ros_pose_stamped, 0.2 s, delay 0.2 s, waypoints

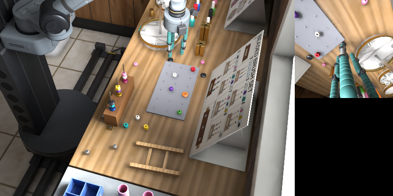R 608 131 48, 0 0 -100, -100 -6 0, 44. Base. Camera 838 -956 1122, -19 59 -78, 96 29 -2
pose: {position: {x: 0.6084, y: 0.1310, z: 0.0476}, orientation: {x: 0.729, y: -0.684, z: 0.000, w: 0.002}}
gripper: {position: 0.0444}
base: {forward: 0.0000, left: 0.0000, turn_left: 0.000}

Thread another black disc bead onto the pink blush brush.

pose: {position: {x: 0.5957, y: 0.1242, z: 0.0518}, orientation: {x: 0.650, y: -0.760, z: 0.000, w: 0.002}}
gripper: {position: 0.0394}
base: {forward: 0.0000, left: -0.0007, turn_left: 0.000}
